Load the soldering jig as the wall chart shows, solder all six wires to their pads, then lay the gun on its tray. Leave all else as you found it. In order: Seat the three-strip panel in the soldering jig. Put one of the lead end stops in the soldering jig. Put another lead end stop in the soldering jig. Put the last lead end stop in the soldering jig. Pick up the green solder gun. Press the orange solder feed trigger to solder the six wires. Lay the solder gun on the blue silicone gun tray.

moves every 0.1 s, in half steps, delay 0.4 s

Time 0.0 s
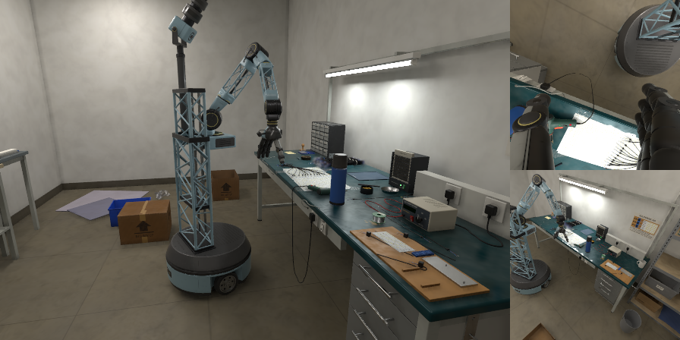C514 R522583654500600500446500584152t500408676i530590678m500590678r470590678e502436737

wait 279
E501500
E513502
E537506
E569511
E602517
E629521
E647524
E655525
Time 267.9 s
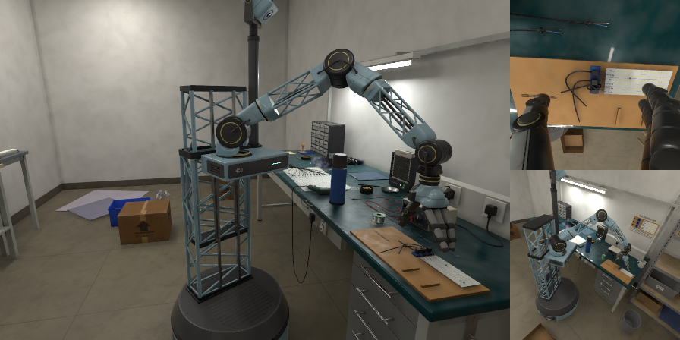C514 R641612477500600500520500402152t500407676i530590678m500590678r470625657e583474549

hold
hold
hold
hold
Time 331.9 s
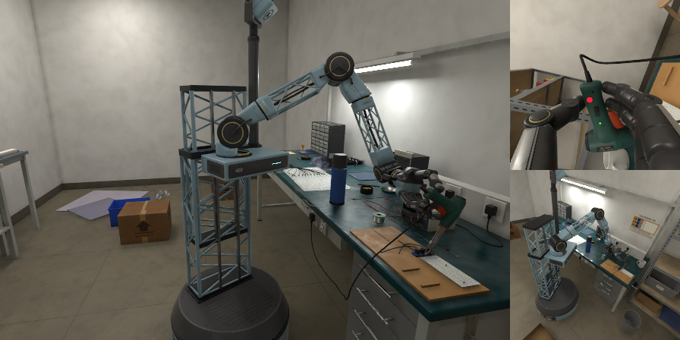C514 R642577469511504401480598501032t500473675i530519678m500529677r470563679e585473564

hold
hold
hold
hold
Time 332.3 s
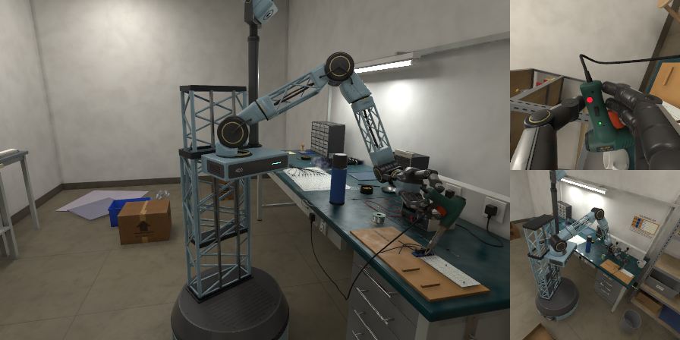C514 R642577469511504401480598501032t500473675i530519678m500529677r470563679e585473564

hold
hold
hold
hold
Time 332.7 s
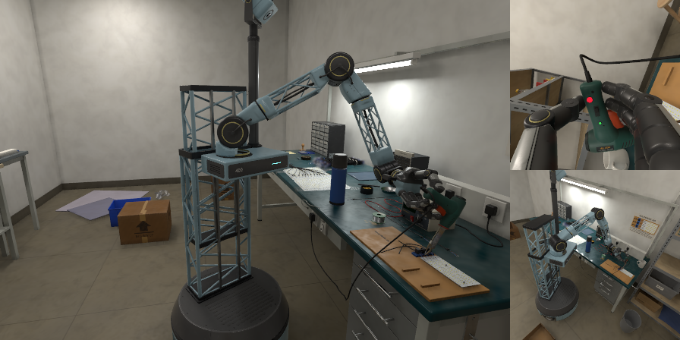C514 R642577469511504401480598501032t500473675i530519678m500529677r470563679e585473564

hold
hold
hold
hold
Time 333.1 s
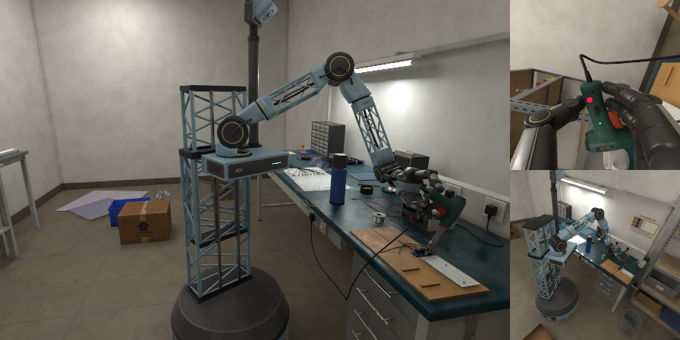C514 R642577469511504401480598501032t500473675i530519678m500529677r470563679e585473564

hold
hold
hold
hold
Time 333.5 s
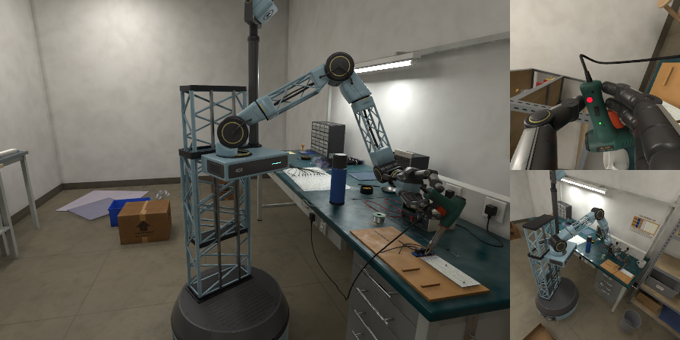C514 R642577469511504401480598501032t500473675i530519678m500529677r470563679e585473564

hold
hold
hold
hold
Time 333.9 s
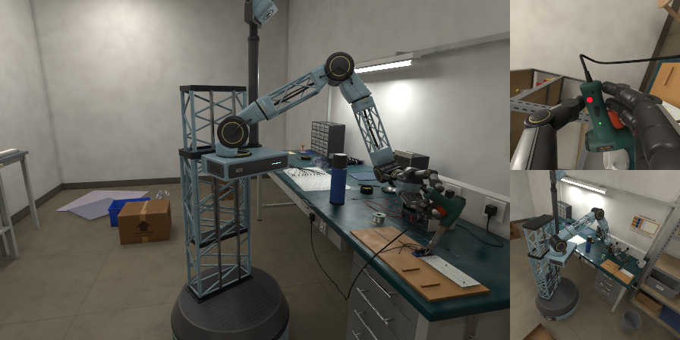C514 R642577469511504401480598501032t500473675i530519678m500529677r470563679e585473564

hold
hold
hold
hold
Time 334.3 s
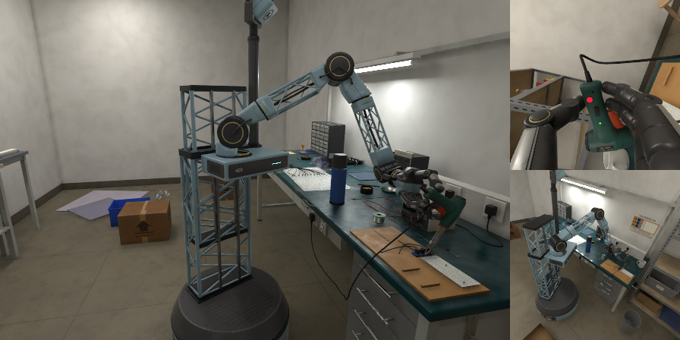C514 R642577469511504401480598501032t500473675i530519678m500529677r470563679e585473564

hold
hold
hold
hold
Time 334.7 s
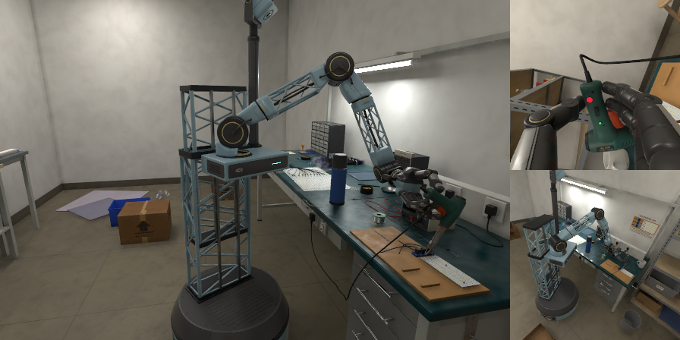C514 R642577469511504401480598501032t500473675i530519678m500529677r470563679e585473564

hold
hold
hold
hold
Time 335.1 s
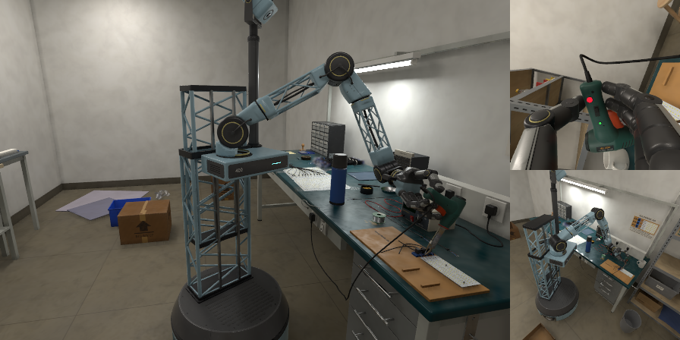C514 R642577469511504401480598501032t500473675i530519678m500529677r470563679e585473564

hold
hold
hold
hold
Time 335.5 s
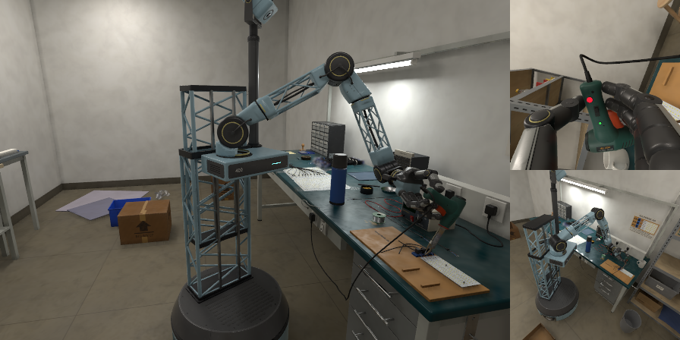C514 R642577469511504401480598501032t500473675i530519678m500529677r470563679e585473564

hold
hold
hold
hold
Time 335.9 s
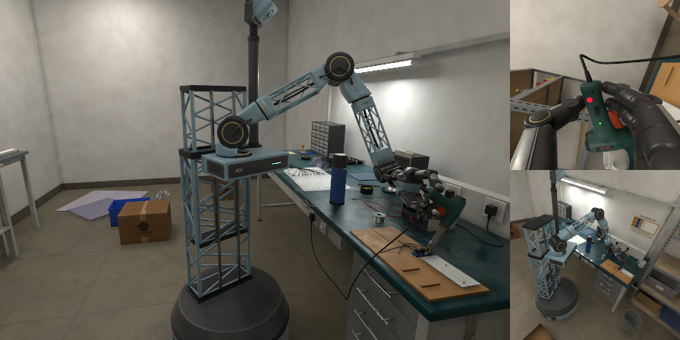C514 R642577469511504401480598501032t500473675i530519678m500529677r470563679e585473564

hold
hold
hold
hold
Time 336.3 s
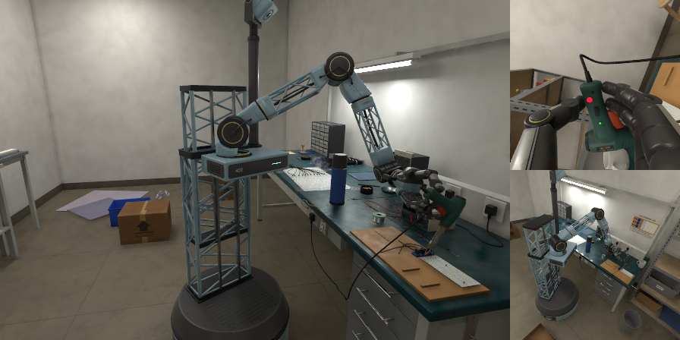C514 R642577469511504401480598501032t500473675i530519678m500529677r470563679e585473564

hold
hold
hold
hold
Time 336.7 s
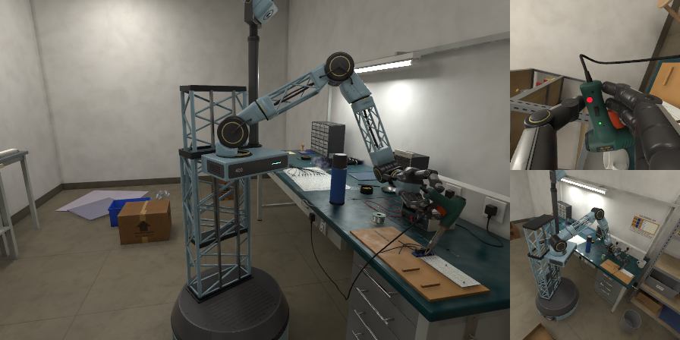C514 R642577469511504401480598501032t500473675i530519678m500529677r470563679e585473564

hold
hold
hold
hold
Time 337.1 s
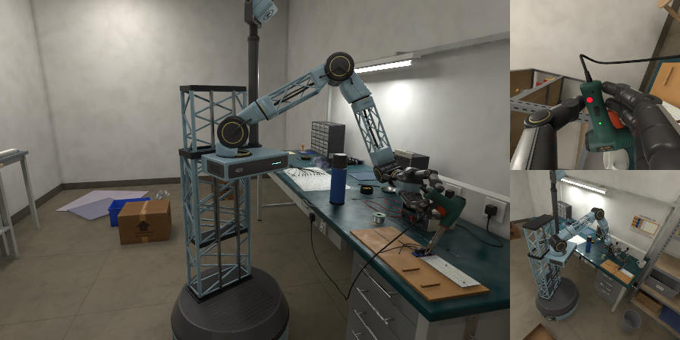C514 R642577469511504401480598501032t500473675i530519678m500529677r470563679e585473564

hold
hold
hold
hold
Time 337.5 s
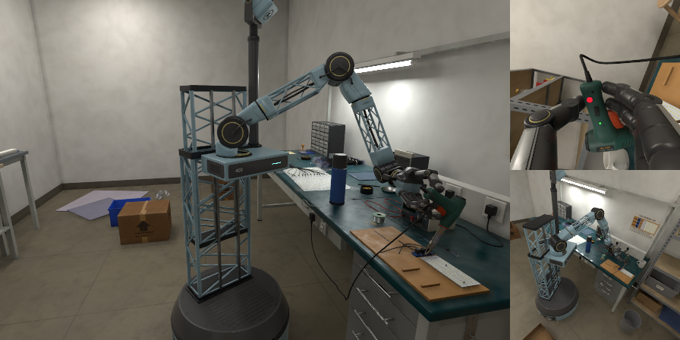C514 R642577469511504401480598501032t500473675i530519678m500529677r470563679e585473564

hold
hold
hold
hold
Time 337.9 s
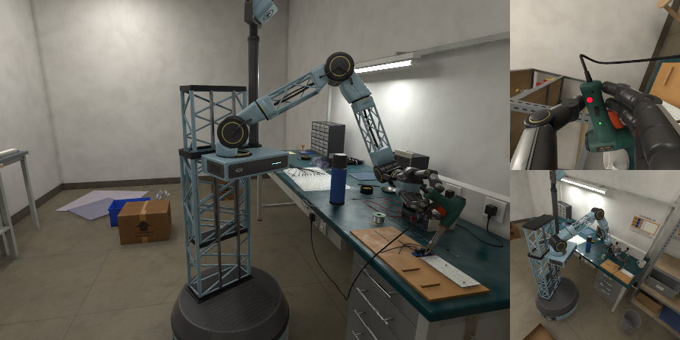C514 R642577469511504401480598501032t500473675i530519678m500529677r470563679e585473564

hold
hold
hold
hold
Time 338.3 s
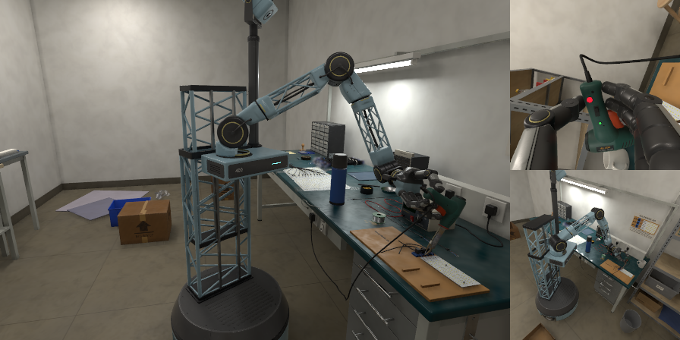C514 R642577469511504401480598501032t500473675i530519678m500529677r470563679e585473564

hold
hold
hold
hold
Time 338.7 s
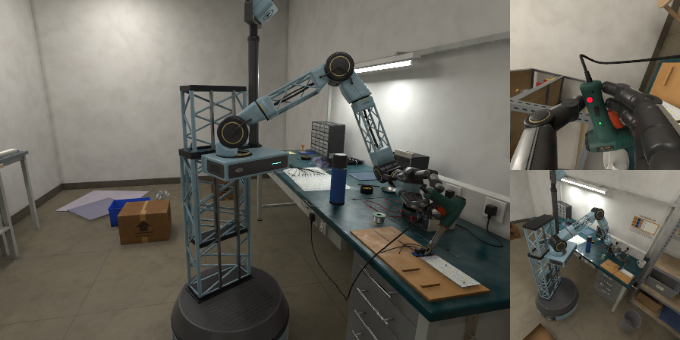C514 R642577469511504401480598501032t500473675i530519678m500529677r470563679e585473564

hold
hold
hold
hold
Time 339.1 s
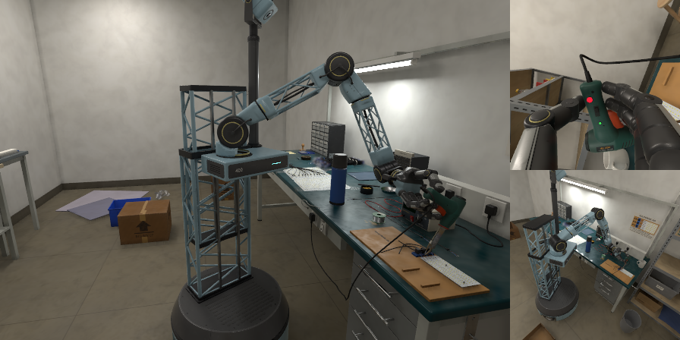C514 R642577469511504401480598501032t500473675i530519678m500529677r470563679e585473564

hold
hold
hold
hold
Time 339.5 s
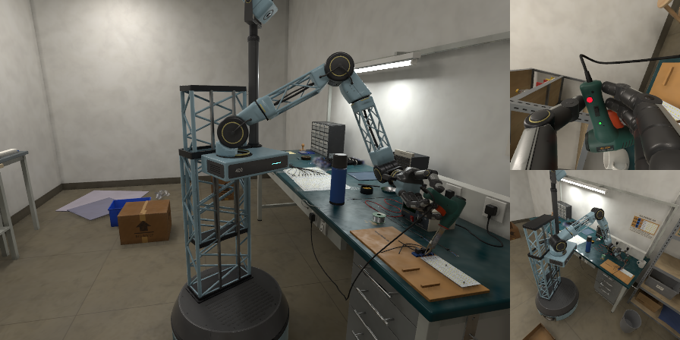C514 R642577469511504401480598501032t500473675i530519678m500529677r470563679e585473564

hold
hold
hold
hold
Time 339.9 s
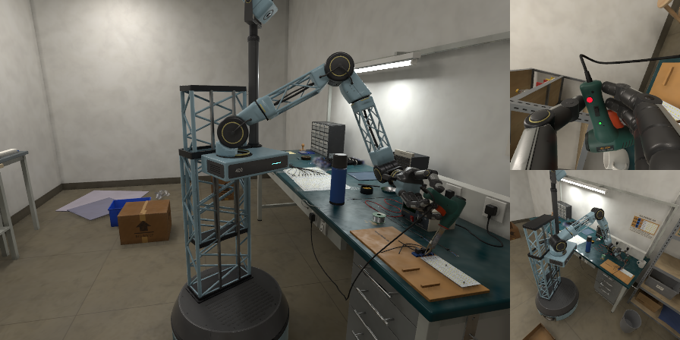C514 R642577469511504401480598501032t500473675i530519678m500529677r470563679e585473564

hold
R504500501
R509504502
R511508503
